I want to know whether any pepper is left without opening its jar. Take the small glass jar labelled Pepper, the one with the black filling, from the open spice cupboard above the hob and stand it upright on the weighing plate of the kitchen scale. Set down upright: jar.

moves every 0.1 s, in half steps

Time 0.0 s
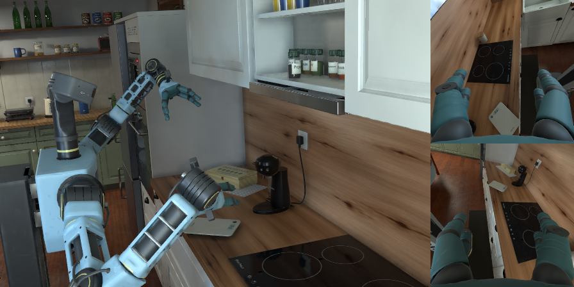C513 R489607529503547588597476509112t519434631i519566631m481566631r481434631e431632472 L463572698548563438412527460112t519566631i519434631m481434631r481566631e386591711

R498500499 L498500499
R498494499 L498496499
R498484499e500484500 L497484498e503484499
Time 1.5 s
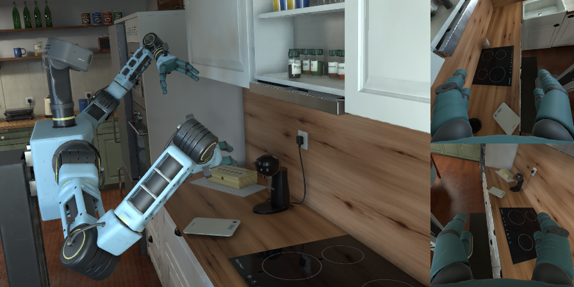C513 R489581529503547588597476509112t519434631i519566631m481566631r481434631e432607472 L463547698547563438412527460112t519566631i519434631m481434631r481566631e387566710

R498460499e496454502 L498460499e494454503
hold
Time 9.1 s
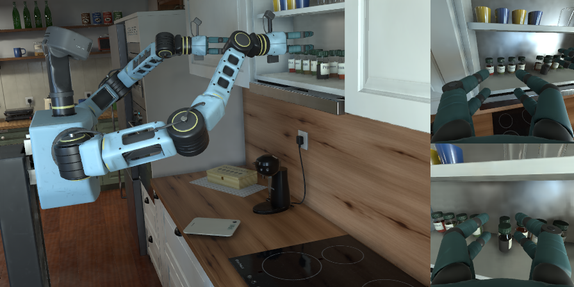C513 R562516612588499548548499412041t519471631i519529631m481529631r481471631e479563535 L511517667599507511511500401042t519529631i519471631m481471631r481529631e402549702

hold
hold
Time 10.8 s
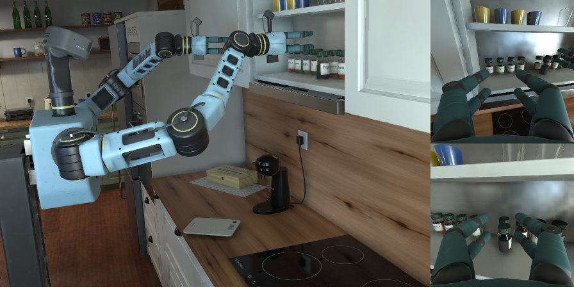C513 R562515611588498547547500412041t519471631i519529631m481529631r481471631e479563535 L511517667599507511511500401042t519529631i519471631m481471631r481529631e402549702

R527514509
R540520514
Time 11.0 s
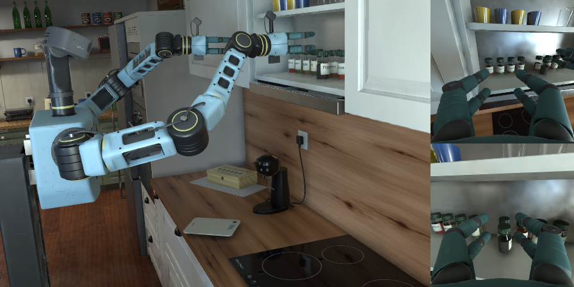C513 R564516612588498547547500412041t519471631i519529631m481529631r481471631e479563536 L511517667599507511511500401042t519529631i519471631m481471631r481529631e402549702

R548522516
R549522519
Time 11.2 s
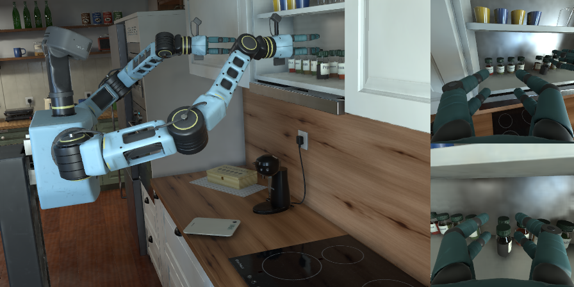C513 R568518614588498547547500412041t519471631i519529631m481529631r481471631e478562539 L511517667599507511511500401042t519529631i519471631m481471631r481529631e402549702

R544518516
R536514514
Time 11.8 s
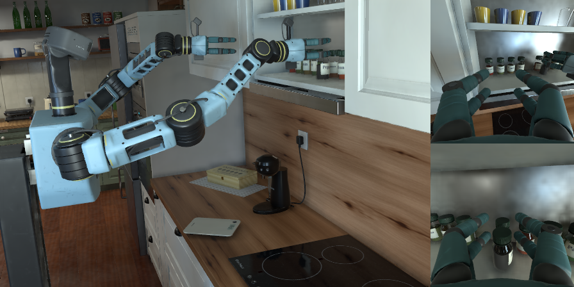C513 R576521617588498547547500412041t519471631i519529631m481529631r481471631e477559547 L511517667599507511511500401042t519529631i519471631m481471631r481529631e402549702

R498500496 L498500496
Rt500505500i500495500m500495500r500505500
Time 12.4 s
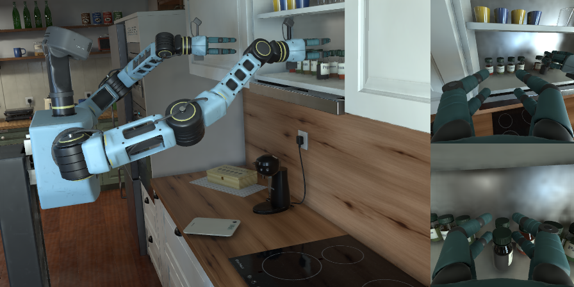C513 R576521617588498547547500412031t519476631i519524631m481524631r481475631e476559547 L511517667599507511511500401042t519529631i519471631m481471631r481529631e402549702

Rt500517493i500473488m500472488r500529488
Rt500525488i500462478m500460477r500541477
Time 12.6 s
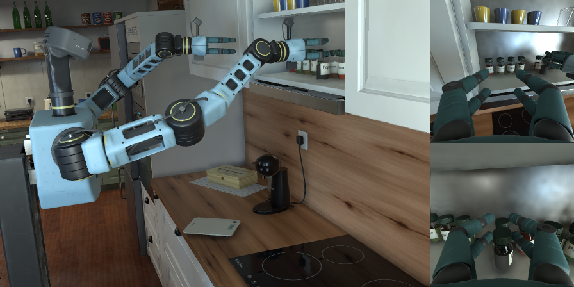C513 R576521617588498547547500412014t519483629i519513628m481523631r481477631e476559547 L511517667599507511511500401042t519529631i519471631m481471631r481529631e402549702

Rt500517492i500474485m500463480r500537480
Rt500488506i500519509m500499501r500501501
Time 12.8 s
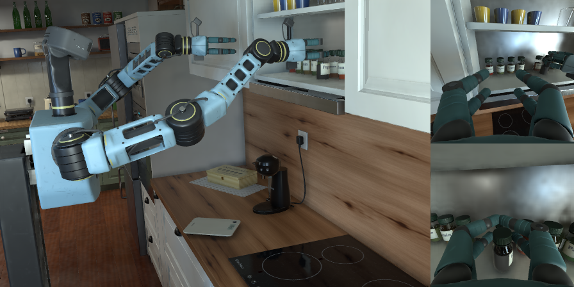C513 R576521617588498547547500412000t519491625i519501622m481522630r481478631e476559547 L511517667599507511511500401042t519529631i519471631m481471631r481529631e402549702

R496494495t500487506i500521509m500498501r500501501
R496488495r500502501
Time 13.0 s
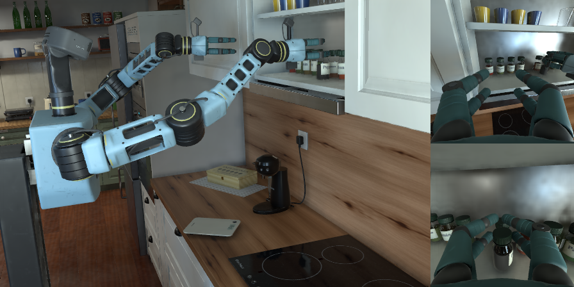C513 R576521617588498547547500412012t519483630i519512628m481524631r481476632e476559547 L511517667599507511511500401042t519529631i519471631m481471631r481529631e402549702

R495488497i500510503r500504500
Rm500496499r500505499
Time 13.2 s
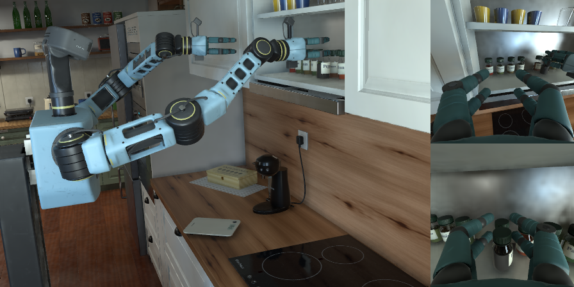C513 R576520617588498547547500412025t519479631i519521631m481524632r481476632e476558547 L511518667599507511511500401042t519529631i519471631m481471631r481529631e402549702

R494494499i500501500m500495499
Rr500506498
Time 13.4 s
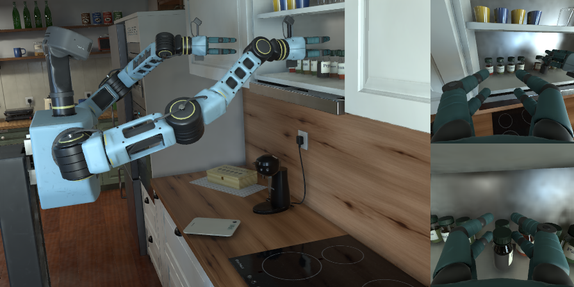C513 R576520617588498547547500412027t519479631i519521631m481524632r481476632e476558548 L511517667599507511511500401042t519529631i519471631m481471631r481529631e402549702

Rm500494499
Rm500493499r500507498
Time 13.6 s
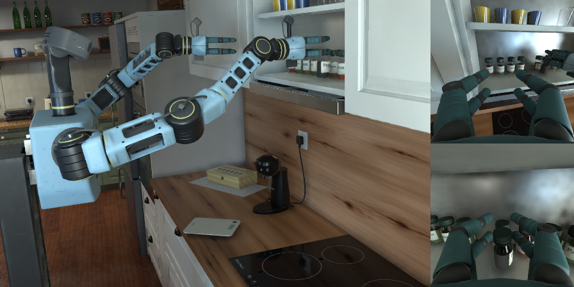C513 R576520617588498547547500412027t519478631i519521631m481524632r481477632e476558548 L511517667599507511511500401042t519529631i519471631m481471631r481529631e402549702

hold
Rm500492498r500507498
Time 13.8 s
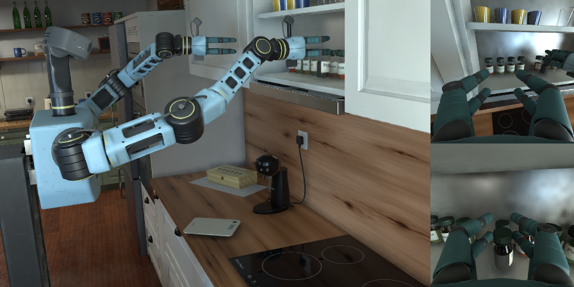C513 R576520617588498547547500412027t519478631i519521631m481524632r481477632e476558548 L511517667599507511511500401042t519529631i519471631m481471631r481529631e402549702

hold
R493498496m500491497r500508498
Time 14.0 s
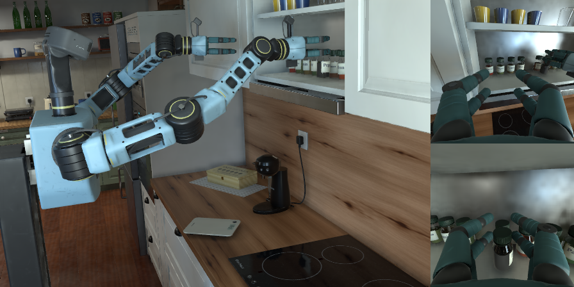C513 R576520617588498547547500412027t519478631i519521631m481524632r481477632e476558548 L511517667599507511511500401042t519529631i519471631m481471631r481529631e402549702

hold
Rm500491497r500509498
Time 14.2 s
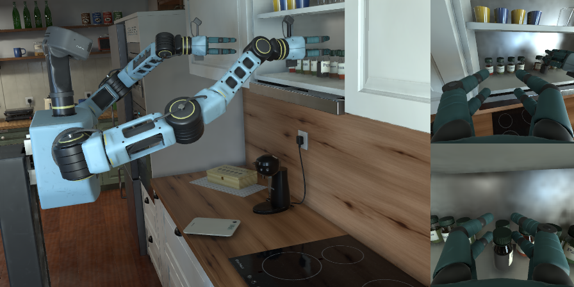C513 R576520617588498547547500412027t519478631i519521631m481523632r481477632e476558548 L511517667599507511511500401042t519529631i519471631m481471631r481529631e402549702

Rm500490497
Rr500510497
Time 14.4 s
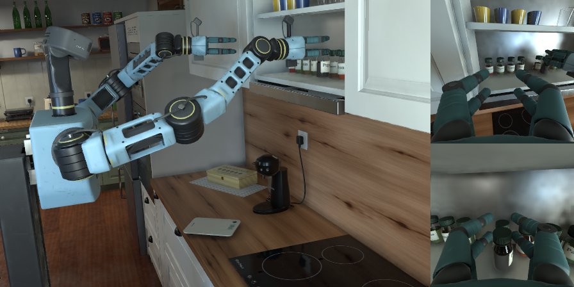C513 R576520617588498547547500412027t519478631i519521631m481523632r481477632e476558548 L511517667599507511511500401042t519529631i519471631m481471631r481529631e402549702

Rm500490497
hold
R490498497m500489497r500511497
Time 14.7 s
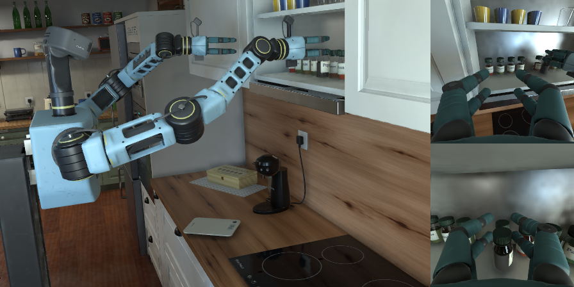C513 R576520617588498547547500412027t519478631i519521631m481523632r481477631e476558548 L511517667599507511511500401042t519529631i519471631m481471631r481529631e402549702

R481498501
R469496510500496500500m500488497r500512497
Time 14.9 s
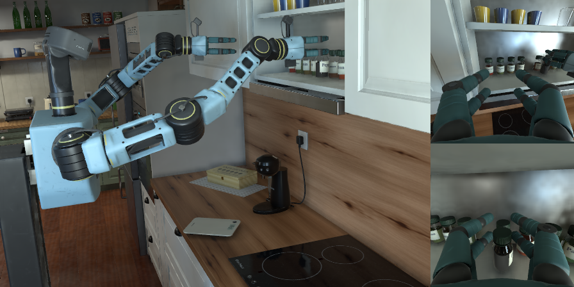C513 R575519618588498547547500412027t519478631i519521631m481523632r481477631e476558547 L511517667599507511511500401042t519529631i519471631m481471631r481529631e402549702

R455496525500494500500m500488496
R446494538500492500500
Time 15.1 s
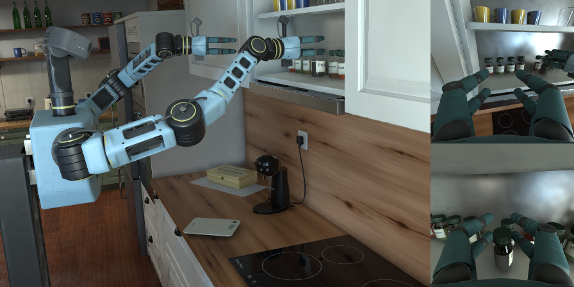C513 R572519620587498549549500413027t519478631i519521631m481523631r481477632e477559546 L511517666599507511511500401042t519529631i519471631m481471631r481529631e402549702

R440494551500490500500m500487496r500513496
R440494560500490500500
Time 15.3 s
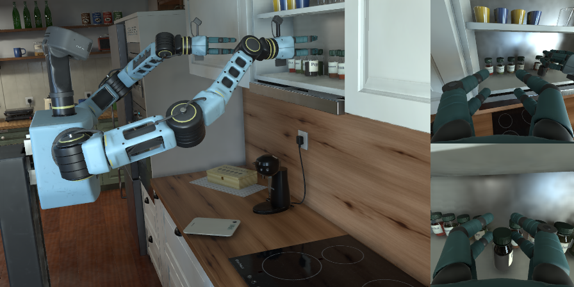C513 R567519624586498551551500414027t519478631i519521631m481523631r481477632e477560546 L511517666599507511511500401042t519529631i519471631m481471631r481529631e402549702

R444496565500488500500m500487496
R451500562500490500500m500486496r500514496
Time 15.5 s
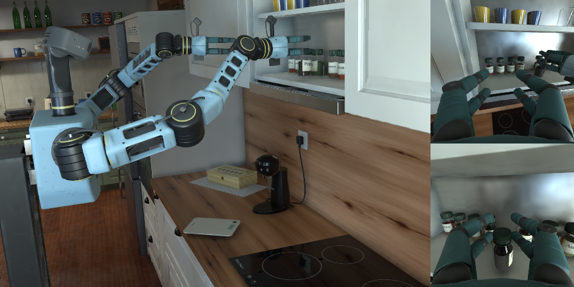C513 R563519629585499553553500415027t519478631i519521631m481523631r481477631e476560548 L511517667599507511511500401042t519529631i519471631m481471631r481529631e402549702

R459502555500490500500
R467504545
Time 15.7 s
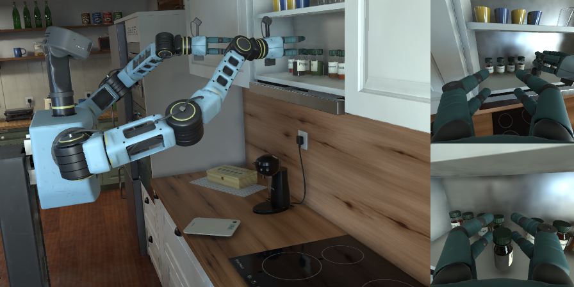C513 R560519634583499555555500417027t519478631i519521631m481523631r481477631e476560550 L511517667599507511511499401042t519529631i519471631m481471631r481529631e402549702

R473504535500494500500r500515495
R478506526m500485495e493510524
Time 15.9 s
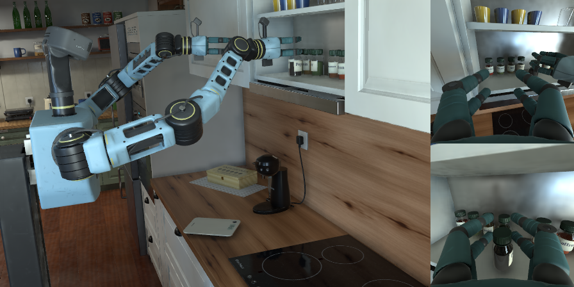C513 R558519637583499556556500417027t519478631i519521631m481523631r481477631e475560552 L511518667599507511511499401042t519529631i519471631m481471631r481529631e402549702

R483510518e495514516
R489510512m500484495r500516495
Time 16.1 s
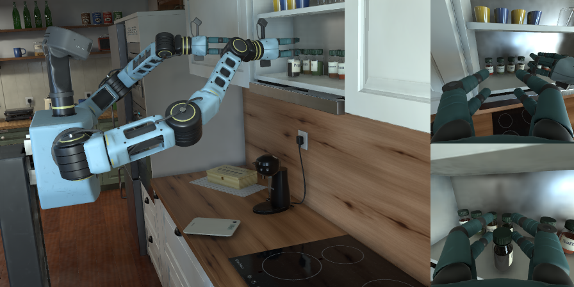C513 R557520639582499557557500418027t519478631i519521631m481523631r481477631e475561553 L511517667599507511511500401042t519529631i519471631m481471631r481529631e402549702

R494508503
R496506500
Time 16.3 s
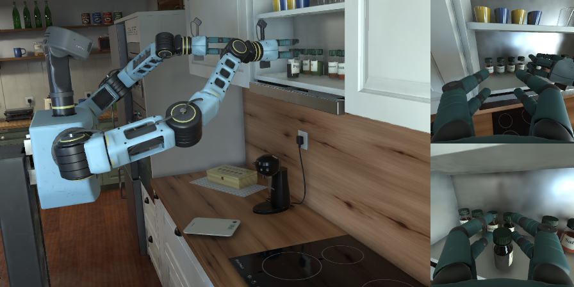C513 R557521640582499557557500418027t519478631i519521631m481523631r481477631e475561553 L511517667599507511511499401042t519529631i519471631m481471631r481529631e402549702

Rm500483495r500517495
hold
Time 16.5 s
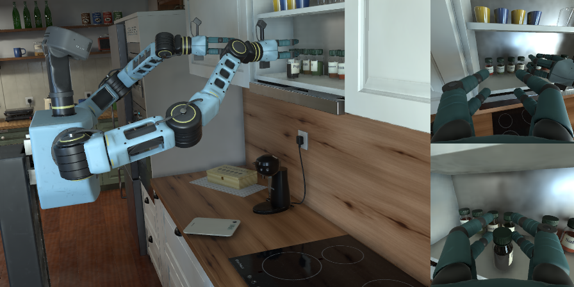C513 R557521640582499557557500418027t519478631i519521631m481523631r481477631e475562553 L511517667599507511511500401042t519529631i519471631m481471631r481529631e402549702

hold
hold
Rt500494500i500506500m500489496r500511496
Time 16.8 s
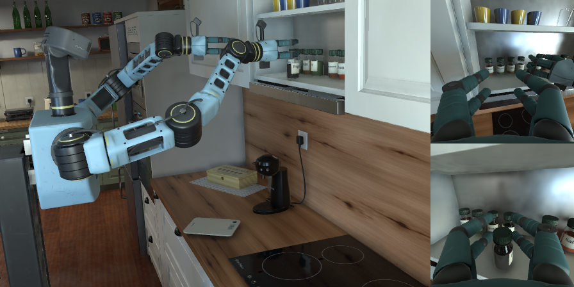C513 R557521640582499557557500418027t519478631i519521631m481523631r481477631e475562554 L511517667599507511511500401042t519529631i519471631m481471631r481529631e402549702

Rt500483500i500517500m500501498r500499498
Rt500485500m500504498r500496498
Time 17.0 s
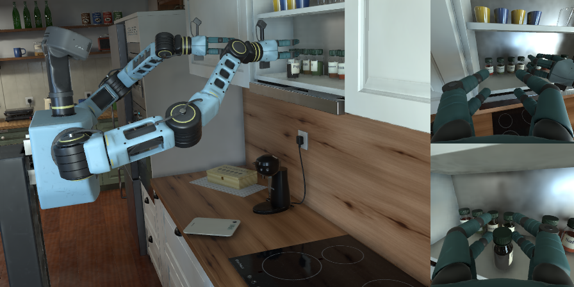C513 R557521640582499557557500418039t519472631i519527631m481524631r481477631e475562554 L511517667599507511511500401042t519529631i519471631m481471631r481529631e402549702

Ri500511500m500506499r500494499
Rm500508499r500492499
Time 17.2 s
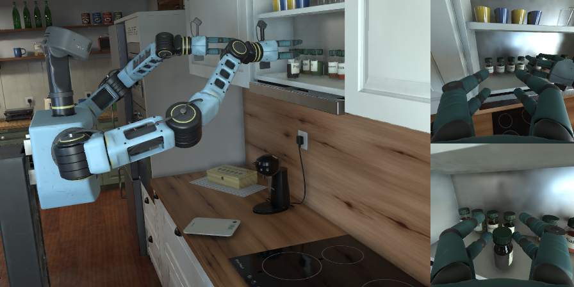C513 R557522640582499557557500418057t519463631i519536631m481526630r481474630e475562554 L511518667599507511511499401042t519529631i519471631m481471631r481529631e402549702

Rm500510501r500490501
Rm500509501r500491501
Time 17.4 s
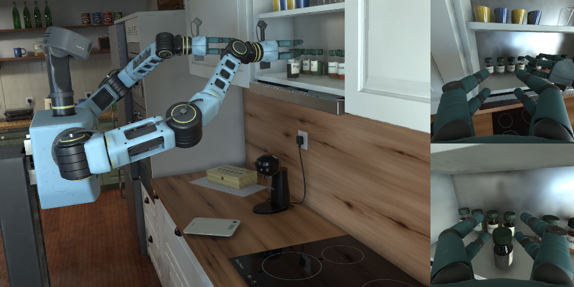C513 R557522640582499557557500418059t519462631i519537631m481531630r481469630e475562553 L511518667599507511511500401042t519529631i519471631m481471631r481529631e402549702

hold
hold
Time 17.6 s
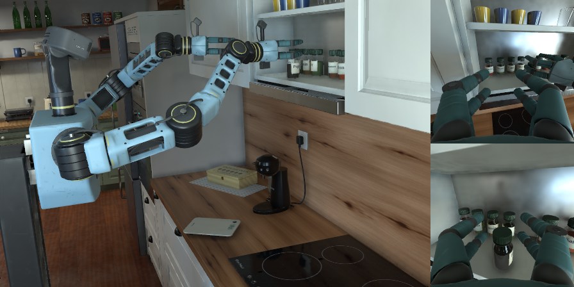C513 R557521640582499557557500418059t519462631i519538631m481536631r481464631e475562553 L511517667599507511511500401042t519529631i519471631m481471631r481529631e402549702

hold
Rm500501500r500499500
hold
R494498494
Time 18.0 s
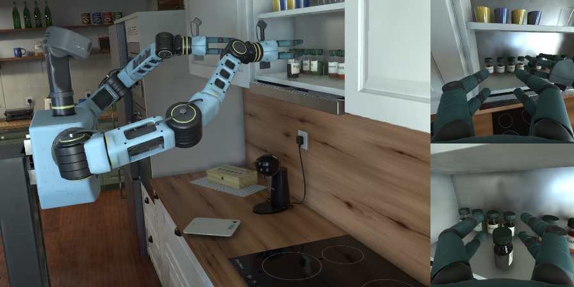C513 R557521640582499557557500418059t519462631i519538631m481537631r481463631e475562553 L511517667599507511511500401042t519529631i519471631m481471631r481529631e402549702

R489494491501498498500 L496498495
R479492484
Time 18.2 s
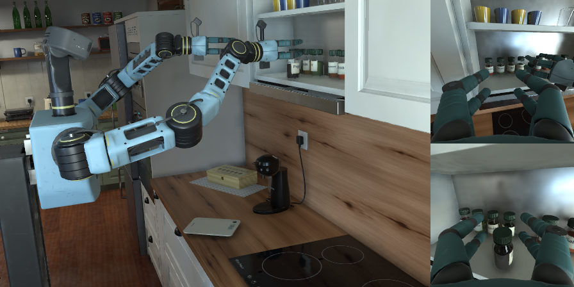C513 R557521640582499557557500418059t519462631i519538631m481537631r481463631e475562553 L511518667599507511511500401042t519529631i519471631m481471631r481529631e402549702

R470488476500500500500
R460486465
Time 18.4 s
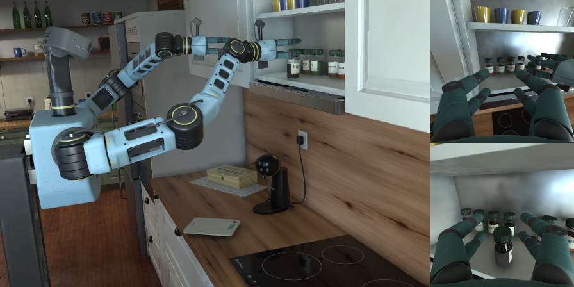C513 R555520639582498558558500418059t519462631i519538631m481537631r481463631e476563551 L511517667599507511511499401042t519529631i519471631m481471631r481529631e402549702

R453486454
R444488440499502502500
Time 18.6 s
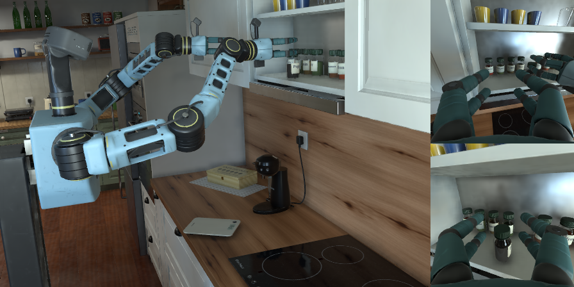C513 R552519636582499557557500418059t519462631i519538631m481537631r481463631e477564548 L511517667599507511511499401042t519529631i519471631m481471631r481529631e402549702

R441490427498502503500
R440494412497504505500 L500498493
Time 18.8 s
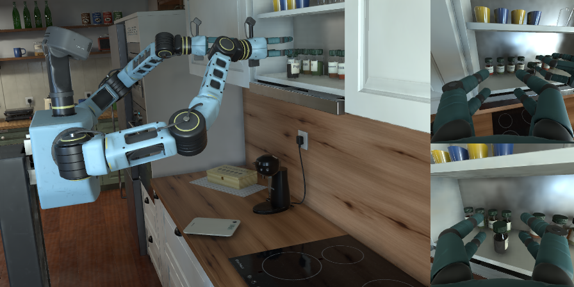C513 R547519631582499557557500418059t519462631i519538631m481537631r481463631e478565542 L511517667599507511511499401042t519529631i519471631m481471631r481529631e402549702

R440498400496506507500 L503498488502500501500
R443504391495508509500 L509496477502502501500
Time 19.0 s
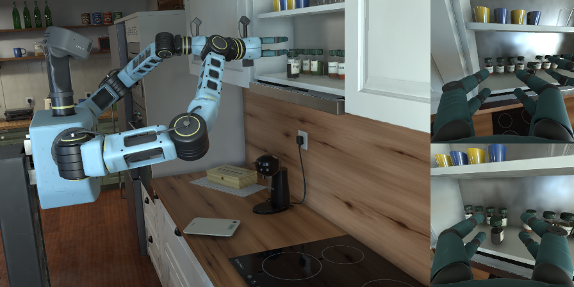C513 R543518623583501556556500417059t519462631i519538631m481537631r481463631e479567536 L511517666599507511511500401042t519529631i519471631m481471631r481529631e403549702

R449508385494508510500 L516496465
R455514382494508510500 L525496452500504500500
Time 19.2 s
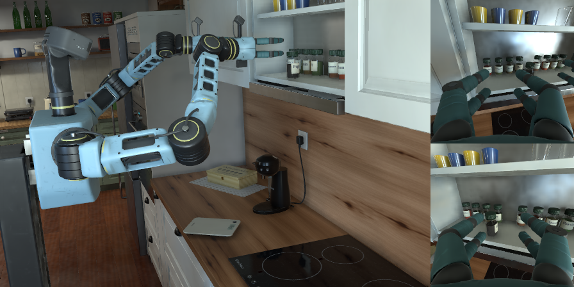C513 R538519615584503554554500416059t519462631i519538631m481537631r481463631e479568529 L512517664599507510510500401042t519529631i519471631m481471631r481529631e404548701

R461516380494510510500 L537496440500506500500
R466518383493510512500 L548494433500508500500
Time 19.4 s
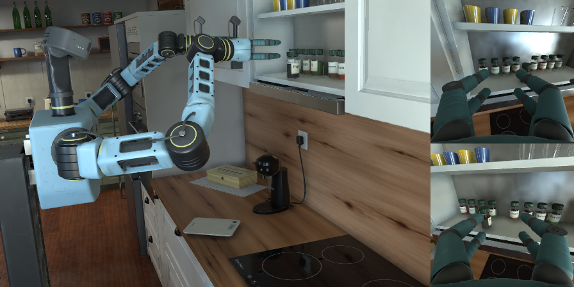C513 R535520606585506552552500415059t519462631i519538631m481537631r481463631e479569522 L515517660599507509509500400042t519529631i519471631m481471631r481529631e407547699

R470520388493510512500 L559494430501508503500e558480448
R475518395494508510500 L566494430501508503500e560478440
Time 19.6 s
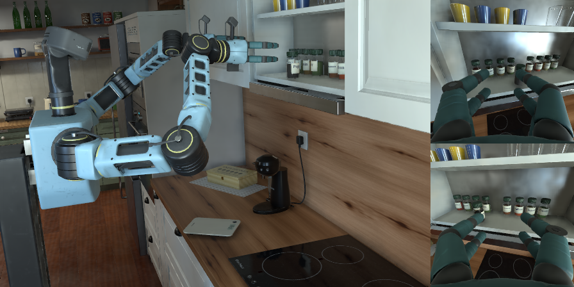C513 R533522597586510549550500413059t519462631i519538631m481537631r481463631e478570515 L519517655599508506506500400042t519529631i519471631m481471631r481529631e412546695

R479518405495508509500 L572492431499508502500
R484516417495508509500 L575492437500508500500
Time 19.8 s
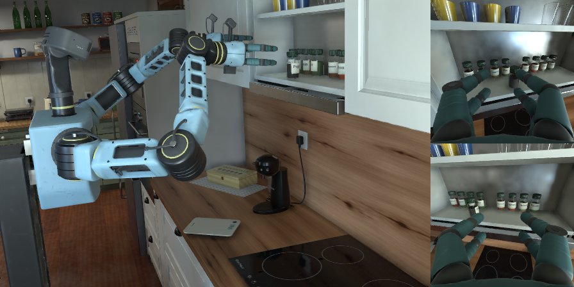C513 R532524589587512548548500412059t519462631i519538631m481537631r481463631e476571509 L525516649600509504504500400042t519529631i519471631m481471631r481529631e416544690

R485514429 L576494445500508500500
R490510446497506505500 L570498455
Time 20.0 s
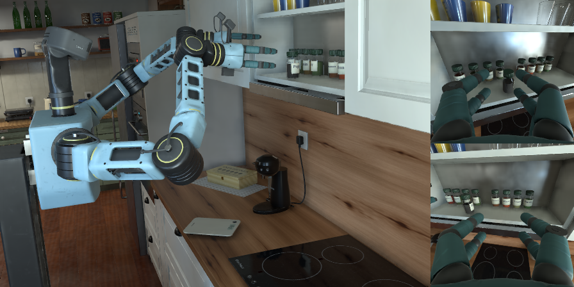C513 R531525582588514546546500411059t519462631i519538631m481537631r481463631e474572505 L532516644600509502502500400042t519529631i519471631m481471631r481529631e421543685

R492508463497504505500 L561500466
R492504477 L550500478
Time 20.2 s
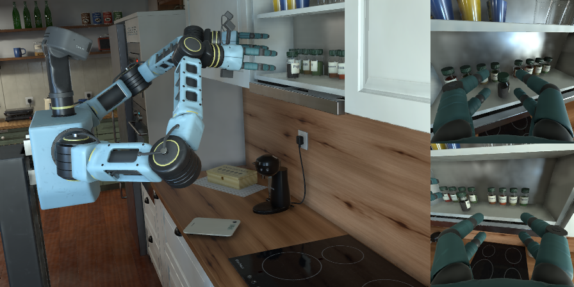C513 R530526579588516544545500411059t519462631i519538631m481537631r481463631e473572502 L537516641600510501501500400042t519529631i519471631m481471631r481529631e425543680

L536500486
L522500494
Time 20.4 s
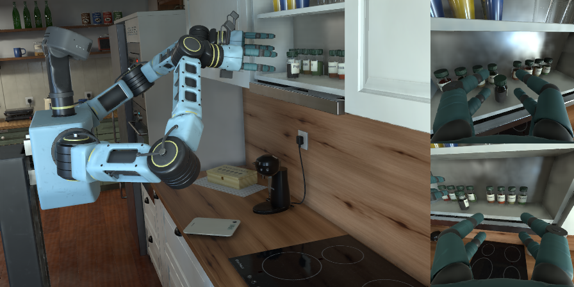C513 R530526577588517544545500410059t519462631i519538631m481537631r481463631e473572501 L541516639600510501501500400042t519529631i519471631m481471631r481529631e427543676

hold
hold
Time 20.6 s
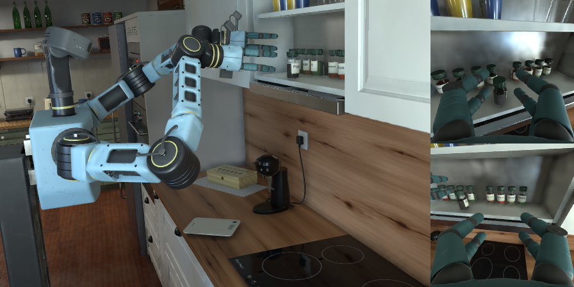C513 R530526577588517544544500410059t519462631i519538631m481537631r481463631e472572501 L543516639600509501501500400042t519529631i519471631m481471631r481529631e428543675

hold
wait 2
R497498501
